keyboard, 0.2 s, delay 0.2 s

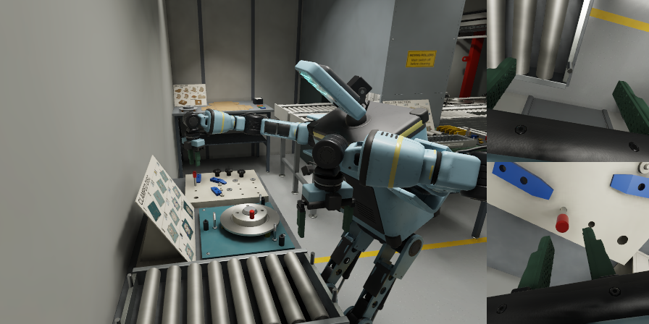R -241 497 1372, 1 100 0, 77 -1 -64, 34. L 200 423 663, 0 100 0, 98 0 18, 110. Base. Camera 622, 0 34 94, 100 1 0

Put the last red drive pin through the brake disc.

R> f3
